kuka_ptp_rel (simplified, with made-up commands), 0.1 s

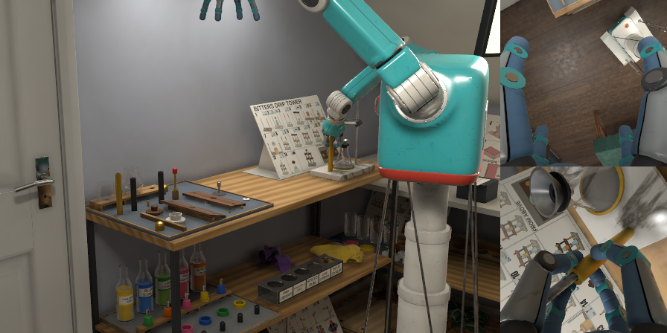R joints 71 87 -100 115 -134 75 172, 414 -544 997, 26 -58 -77, 43 78 -45, 13, tips 0 -10 123, 19 0 123, 0 16 123, -9 0 123. L joints 137 36 -131 30 -30 115 -76, 502 239 1465, 0 0 -100, 0 -100 0, 126, tips 0 73 123, 73 0 123, 0 -73 123, -73 0 123. Torso joints 560. Base. Camera -141 1828 1493, 34 -91 -24, -94 -35 0

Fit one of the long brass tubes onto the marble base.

R: GRIP(0.0)
R: SET_thumb({thumb_x 0.0, thumb_y -4.8, thumb_z 2.8})
R: SET_index({index_x 8.0, index_y 0.0, index_z 4.0})
R: SET_middle({middle_x 0.0, middle_y 7.5, middle_z 4.0})
R: SET_ring({ring_x -6.7, ring_y 0.0, ring_z 4.4})
